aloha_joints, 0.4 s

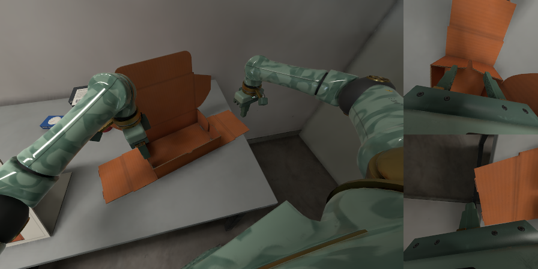R joints 71 63 -69 82 108 -99 46, 520 -448 23, 0 1 -100, -3 100 0, 0. L joints 75 3 -64 81 111 -137 30, 510 -13 87, -1 0 -100, 100 4 -1, 61. Torso joints 252. Base. Camera 168 -38 501, 55 -31 -77, -49 -87 0
[1.317, 0.058, -1.115, 1.409, 1.942, -2.390, 0.532, 0.55, 1.242, 1.099, -1.196, 1.436, 1.885, -1.723, 0.803, 0.00, 0.252, 0.000, 0.000, 0.000]

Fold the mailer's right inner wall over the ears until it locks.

[1.285, 0.061, -1.118, 1.421, 1.902, -2.375, 0.519, 0.56, 1.218, 1.082, -1.200, 1.434, 1.855, -1.688, 0.805, 0.00, 0.251, 0.000, 0.000, 0.000]
